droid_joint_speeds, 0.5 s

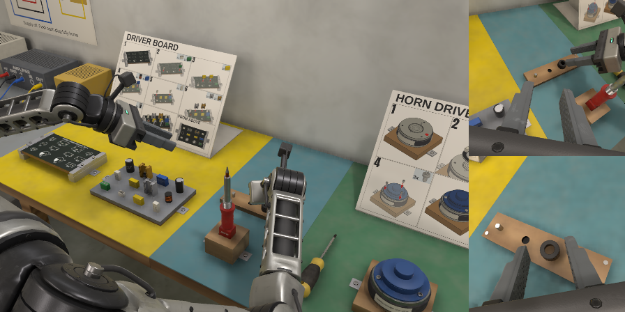R joints 44 19 -36 74 -131 57 -16, 633 -92 69, 55 47 -69, 65 -76 0, 41. L joints 55 48 -55 122 -133 58 32, 506 94 215, 67 -49 -56, -59 -81 0, 31. Torso joints 409. Base. Camera -53 -470 691, 69 48 -55, 57 -82 1

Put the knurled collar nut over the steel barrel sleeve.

[0.00, -0.03, -0.01, -0.08, 0.00, -0.05, -0.04, 0.63, 0.00, 0.00, 0.00, 0.00, 0.00, 0.00, 0.00, 0.72, 0.000, 0.000, 0.000, 0.000]
